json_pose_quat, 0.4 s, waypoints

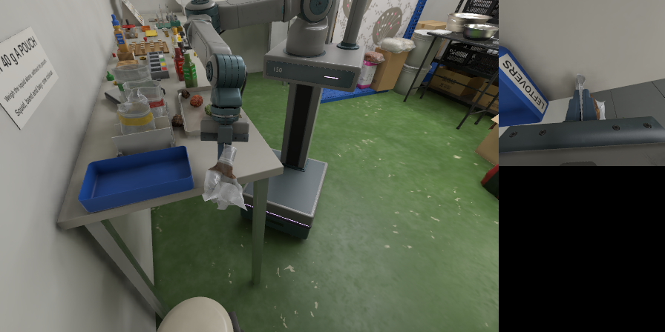R 654 -44 851, 29 6 -95, -48 87 -10, 2. Base. Camera 1029 191 1236, -69 -30 -66, -40 92 0
{"arm": {"position": [0.654, -0.044, 0.851], "rotation": [0.151, -0.256, 0.955, -0.011], "gripper": 0.002}, "base": [0.000, 0.000, 0.000]}

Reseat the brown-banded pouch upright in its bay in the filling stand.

{"arm": {"position": [0.586, -0.084, 0.867], "rotation": [0.149, -0.253, 0.956, -0.011], "gripper": 0.004}, "base": [0.000, 0.000, -0.001]}
